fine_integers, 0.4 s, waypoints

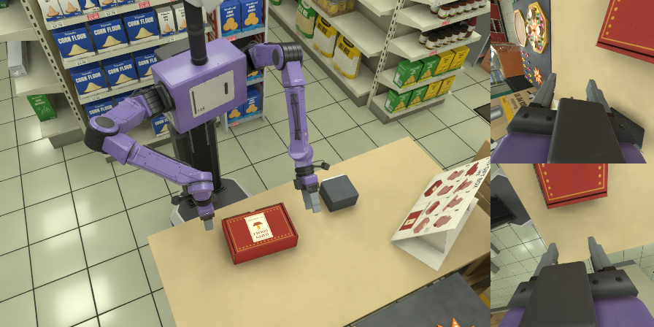R 498 -276 1000, 1 1 -100, 95 -31 1, 60. L 674 63 987, 67 -22 -71, -67 21 -71, 60. Base. Camera 1180 -575 2181, -53 36 -77, 58 82 -1
49765,-27626,100020,25385,18500,173,6007,67362,6339,98738,-15043,20575,-8563,6032,0,0,0

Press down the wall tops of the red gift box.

49589,-27719,100156,25387,18495,30,6007,67499,6603,98847,-15036,20551,-8566,6032,-12,0,1
